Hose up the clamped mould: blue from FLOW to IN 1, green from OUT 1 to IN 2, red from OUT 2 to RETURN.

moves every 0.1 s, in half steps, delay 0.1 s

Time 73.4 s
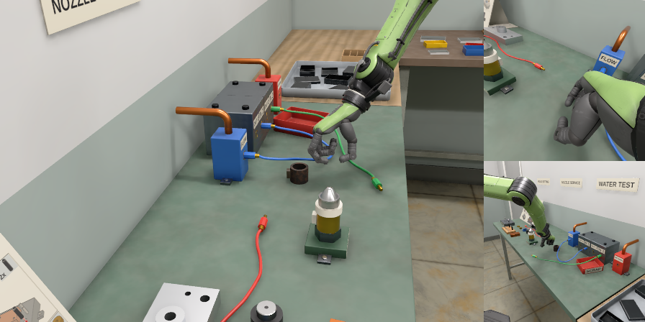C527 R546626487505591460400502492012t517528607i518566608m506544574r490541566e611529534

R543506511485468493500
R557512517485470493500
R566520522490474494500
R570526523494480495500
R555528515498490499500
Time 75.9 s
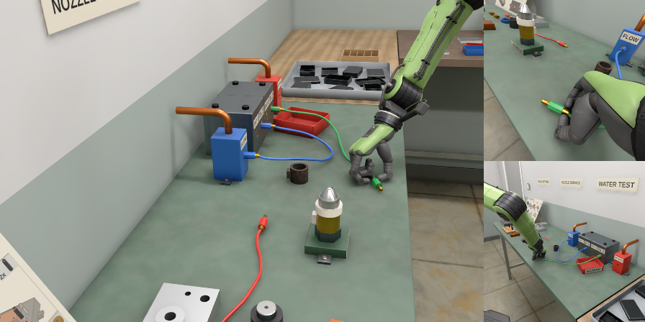C527 R568641489509592462403500477007t518531606i518562607m506544574r490541566e628541537

Rt499502500i500496500
Rt499503500i500496500
Rt499503501i500496501
Rt500499501i501496501
Rt500503498i500497498r500500499
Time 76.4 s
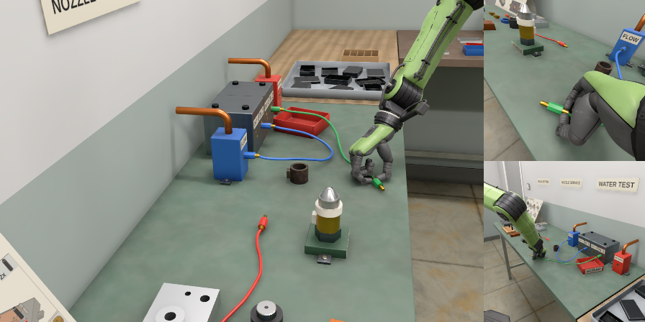C527 R568641489509592462403500477001t518534606i519556608m506544574r490541566e628541537

Rt500508495i501494495m500500497r500500497
Rt501513493i502491493
Rt501511494m500500497r500500497
Rt501508497i501493497m500500497r500500497
Rt500503499i499496499m500500497
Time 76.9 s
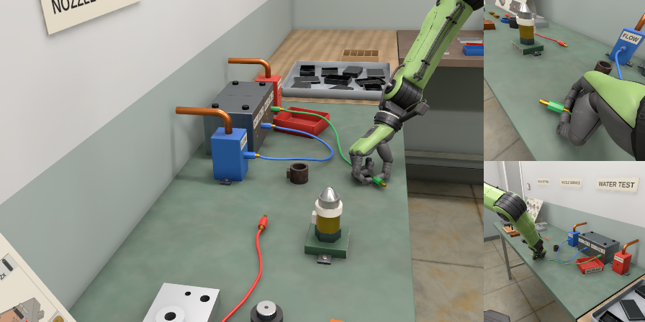C527 R568641489509592462403500477000t518536604i520555606m506544571r490541563e628542537

Ri500496499m500500497r500500497
Rt501504499m500500497r500500497
Ri501495498m500500497
Rm500500497r500501497
R500498500498498499500
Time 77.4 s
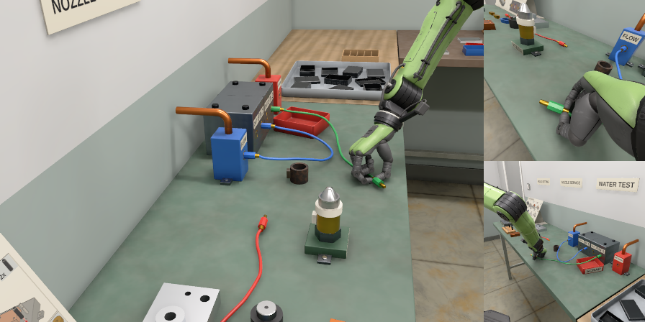C527 R568641489509592462403500477000t517535605i519555607m506544566r490541559e628541537

R498490506495494493500t501505498m500501498
R494482510491490489500m500501498r500501499
R487472515485486487500
R483460517479482488500
R486452507475480489500
